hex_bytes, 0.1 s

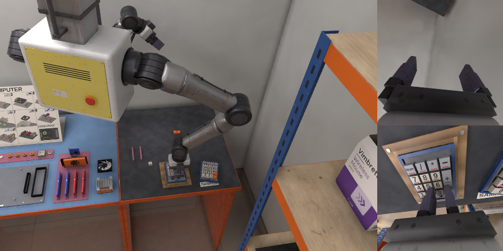R 33 1252 966, 0 100 0, 98 0 18, 21. L -101 781 1352, 61 74 28, -43 1 90, 94. Base. Camera 1298, 5 70 71, 100 -7 0

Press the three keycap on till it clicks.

8017FE7FB800800800FF0800800800800800800000800800800
